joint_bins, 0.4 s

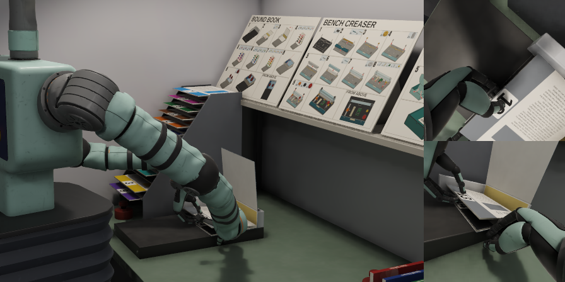R joints 54 20 -89 44 30 15 69, 547 -11 846, 3 58 -81, 89 35 29, 5, tips 13 30 105, 18 48 106, 3 48 105. L joints 40 14 -35 66 56 -93 -128, 553 116 885, 75 -15 -64, 63 -13 77, 9, tips 12 -28 103, 18 -50 105, 5 -50 105. Torso joints 390. Base. Camera -562 -1433 1507, 59 78 -20, 80 -60 0

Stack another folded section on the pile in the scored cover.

128 128 127 126 128 130 129 33 128 128 128 128 128 128 128 128 128 110 143 131 158 134 117 132 30 128 129 129 128 127 128 128 127 128 128 128 128 128
